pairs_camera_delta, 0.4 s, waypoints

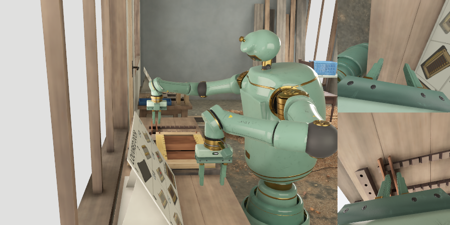R -70 51 1690, -2 96 27, 100 0 7, 18. L 140 222 962, -2 96 27, -100 0 -7, 56. Base. Camera 553, 2 -96 -27

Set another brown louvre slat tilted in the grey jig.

R: position x=+0 y=+9 z=+3 rotation rx=+0.0 ry=+0.0 rz=+0.0 | L: position x=+0 y=+0 z=+0 rotation rx=+0.0 ry=+0.0 rz=+0.1 | base forward=+0 left=+0 turn_left=+0.0
